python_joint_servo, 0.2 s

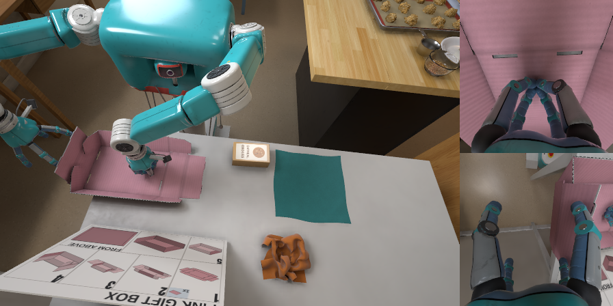R joints 75 73 -51 104 104 -91 1, 469 -287 871, -1 22 -98, 68 72 15, 126, tips 0 -73 123, 72 0 123, 0 72 124, -73 0 123. L joints 116 22 -105 84 -66 63 121, 456 -15 775, 1 0 -100, 71 71 1, 3, tips 0 8 123, 8 0 123, 0 -8 123, -8 0 123. Torso joints 278. Base. Camera 726 267 1488, -47 -1 -88, -12 99 5
right.servo_j([1.306, 1.278, -0.892, 1.811, 1.812, -1.595, 0.021])
right.gripper.move(0.126)
right.move_thumb(0.000, -0.073, 0.123)
right.move_index(0.072, 0.000, 0.123)
right.move_middle(0.000, 0.072, 0.124)
right.move_ring(-0.073, 0.000, 0.123)
left.servo_j([2.016, 0.380, -1.825, 1.464, -1.145, 1.102, 2.107])
left.gripper.move(0.003)
left.move_thumb(0.000, 0.008, 0.123)
left.move_index(0.008, 0.000, 0.123)
left.move_middle(0.000, -0.008, 0.123)
left.move_ring(-0.008, 0.000, 0.123)
torso.move(0.278)
base.move(0.000, 0.000, 0.000)

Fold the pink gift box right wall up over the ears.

right.servo_j([1.351, 1.236, -0.913, 1.816, 1.784, -1.633, 0.076])
right.move_thumb(0.000, -0.070, 0.124)
right.move_index(0.068, 0.000, 0.124)
right.move_middle(0.000, 0.069, 0.125)
right.move_ring(-0.069, 0.000, 0.124)
left.servo_j([1.995, 0.365, -1.841, 1.456, -1.156, 1.088, 2.108])
left.gripper.move(0.006)
left.move_index(0.007, 0.000, 0.123)
left.move_middle(0.000, -0.012, 0.125)
left.move_ring(-0.007, 0.000, 0.122)
